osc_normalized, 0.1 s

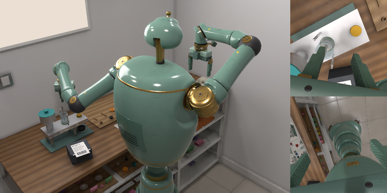R 347 26 476, 0 0 -100, 0 -100 0, 110. L -139 626 254, 4 5 -100, 77 -64 0, 48. Base. Camera -807 -841 1113, 58 66 -48, 74 -67 -3

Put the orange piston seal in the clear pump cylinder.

[0.000, 0.000, 0.000, 0.000, 0.000, 0.000, -1.00, 0.099, 0.008, -0.125, -0.017, 0.019, 0.001, 0.13, 0.000, 0.000, 0.000]
